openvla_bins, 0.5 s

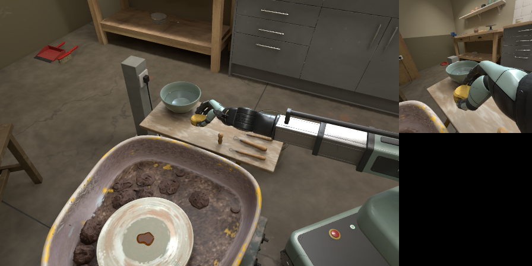R -2 -59 1046, -69 41 59, -1 -83 55, 43, tips 16 18 124, 21 75 125, 4 77 125, -13 73 122. Camera 794, 0 -71 -70

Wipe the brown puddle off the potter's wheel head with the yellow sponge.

98 192 66 136 108 110 80 128 126 129 128 129 128 128 128 128 128 128 128
